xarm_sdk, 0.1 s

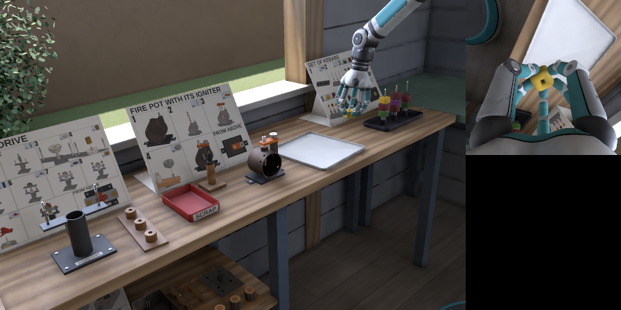R 625 -104 163, 12 16 -98, 81 -59 0, 33, tips 0 -25 146, 23 -7 146, 14 20 147, -14 19 146, -24 -8 147. Base. Camera 47 1325 665, 57 -72 -40, -80 -59 -7
arm.set_servo_cartesian([625.3, -103.8, 163.5, 179.9, -11.6, 54.0])
arm.set_gripper_position(175)
arm.move_thumb(0.0, -25.5, 146.4)
arm.move_index(22.7, -7.1, 146.1)
arm.move_middle(14.5, 19.7, 146.8)
arm.move_ring(-13.5, 18.5, 146.2)
arm.move_little(-24.4, -8.0, 146.7)
base.move(0.0, 0.0, 0.0)

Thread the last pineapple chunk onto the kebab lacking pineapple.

arm.set_servo_cartesian([618.3, -163.8, 178.3, 179.9, -11.0, 45.3])
arm.set_gripper_position(95)
arm.move_thumb(0.0, -13.8, 141.2)
arm.move_index(8.1, -2.7, 138.6)
arm.move_middle(3.9, 5.4, 138.8)
arm.move_ring(-4.9, 6.3, 138.8)
arm.move_little(-8.4, -2.7, 138.7)
base.move(0.1, 0.0, 0.0)
